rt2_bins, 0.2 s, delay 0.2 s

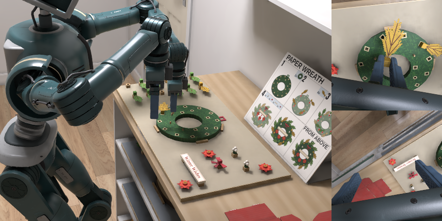R 363 -235 1150, 0 0 -100, 0 100 0, 110. L 426 96 954, 0 0 -100, -3 100 0, 13. Base. Camera 373 -1370 1778, 2 87 -50, 100 0 3

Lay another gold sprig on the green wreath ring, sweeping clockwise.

0 128 128 128 128 128 128 0 132 116 118 128 128 122 227 128 128 128
